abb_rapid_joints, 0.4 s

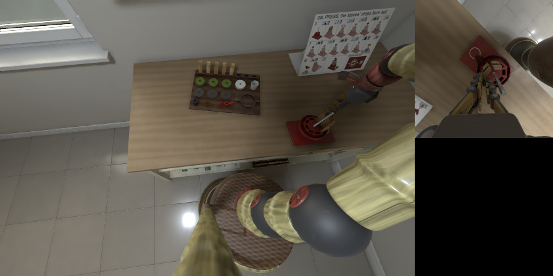R joints 27 4 25 95 0 56 88, 503 -243 168, 0 0 -100, -91 42 0, 6. Torso joints 174. Base. Camera 31 202 779, 35 8 -93, 23 -97 0
MoveAbsJ [27.3,4.0,25.1,94.6,0.0,56.2,87.6], vmax, fine, tool0;
g_MoveTo 5.8;
Set_torso [173.7];
Set_base [0.0,0.0,0.0];

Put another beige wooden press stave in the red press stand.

MoveAbsJ [27.2,4.4,25.6,94.8,0.0,55.1,87.7], vmax, fine, tool0;
g_MoveTo 0.0;
Set_base [0.0,0.1,0.0];
